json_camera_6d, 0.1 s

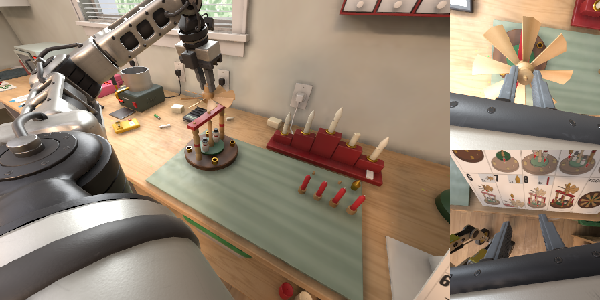R 467 255 61, 12 34 93, 97 16 -18, 44. L -53 -192 519, 15 60 79, 81 38 -45, 22. Base. Head 49 41. Camera 1328, 0 -76 -65
{"right": {"position": [0.467, 0.255, 0.061], "rotation": [0.207, -0.928, 0.311, 0.971, 0.155, -0.183], "gripper": 0.044}, "left": {"position": [-0.053, -0.192, 0.519], "rotation": [0.568, -0.707, 0.422, 0.808, 0.382, -0.448], "gripper": 0.022}, "base": [0.000, 0.000, 0.000], "head": [0.851, 0.710]}

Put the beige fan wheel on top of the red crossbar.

{"right": {"position": [0.467, 0.255, 0.061], "rotation": [0.207, -0.928, 0.311, 0.971, 0.155, -0.183], "gripper": 0.044}, "left": {"position": [-0.053, -0.182, 0.527], "rotation": [0.568, -0.707, 0.422, 0.809, 0.382, -0.448], "gripper": 0.012}, "base": [0.000, 0.000, 0.000], "head": [0.848, 0.710]}
